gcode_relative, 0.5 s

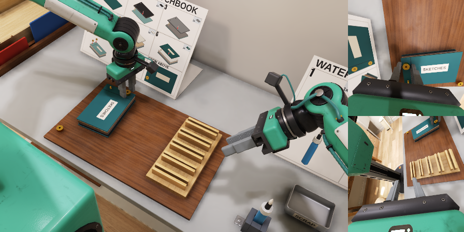R 465 -224 215, -39 62 -68, 91 15 -39, 36. L 575 161 58, 1 1 -100, -99 13 -1, 26. Base. Camera 44 -311 771, 57 32 -76, 56 -83 7

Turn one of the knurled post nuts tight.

T2 G91 G1 X0.0 Y0.0 Z0.0 A0.0 B0.0 C0.2 S15.2
